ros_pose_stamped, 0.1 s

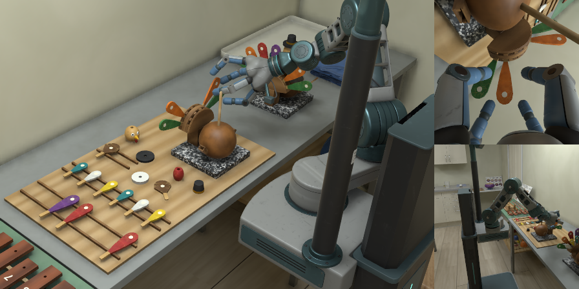R 517 -180 190, 74 47 -48, 48 13 87, 74, tips 0 -48 158, 48 0 158, 0 45 157, -45 0 157. Base. Camera -515 1151 1114, 51 -66 -56, -76 -64 6
pose: {position: {x: 0.5170, y: -0.1799, z: 0.1903}, orientation: {x: 0.470, y: 0.720, z: 0.464, w: 0.212}}
gripper: {position: 0.0745}
thumb: {thumb_x: 0.0000, thumb_y: -0.0483, thumb_z: 0.1578}
index: {index_x: 0.0480, index_y: 0.0000, index_z: 0.1579}
middle: {middle_x: 0.0000, middle_y: 0.0452, middle_z: 0.1572}
ring: {ring_x: -0.0452, ring_y: 0.0000, ring_z: 0.1574}
base: {forward: 0.0000, left: 0.0000, turn_left: 0.000}

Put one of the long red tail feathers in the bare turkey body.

pose: {position: {x: 0.5171, y: -0.1958, z: 0.2102}, orientation: {x: 0.470, y: 0.720, z: 0.464, w: 0.212}}
gripper: {position: 0.0755}
thumb: {thumb_x: 0.0000, thumb_y: -0.0484, thumb_z: 0.1568}
index: {index_x: 0.0488, index_y: 0.0000, index_z: 0.1575}
middle: {middle_x: 0.0000, middle_y: 0.0462, middle_z: 0.1571}
ring: {ring_x: -0.0463, ring_y: 0.0000, ring_z: 0.1573}
